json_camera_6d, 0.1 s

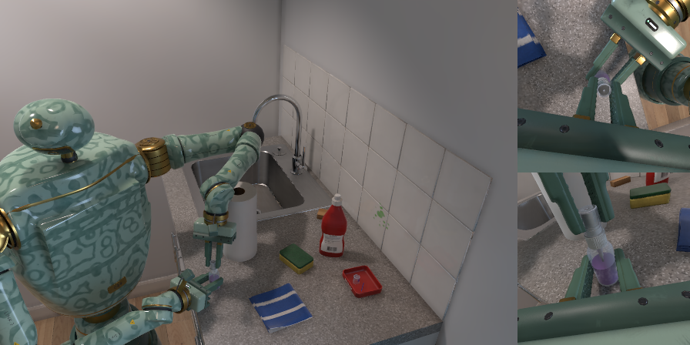R -129 307 1190, 59 -18 78, 79 31 -53, 29. L -128 253 1159, -8 97 25, -97 -13 18, 18. Base. Camera 909, 0 -86 -51
{"right": {"position": [-0.129, 0.307, 1.190], "rotation": [0.148, -0.934, -0.325, 0.791, 0.309, -0.528], "gripper": 0.029}, "left": {"position": [-0.128, 0.253, 1.159], "rotation": [-0.209, 0.229, -0.951, -0.975, -0.126, 0.184], "gripper": 0.018}, "base": [0.000, 0.000, 0.000]}

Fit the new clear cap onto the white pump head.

{"right": {"position": [-0.129, 0.309, 1.191], "rotation": [0.151, -0.935, -0.321, 0.791, 0.309, -0.528], "gripper": 0.000}, "left": {"position": [-0.128, 0.252, 1.160], "rotation": [-0.209, 0.229, -0.951, -0.975, -0.125, 0.184], "gripper": 0.010}, "base": [0.000, 0.000, 0.000]}
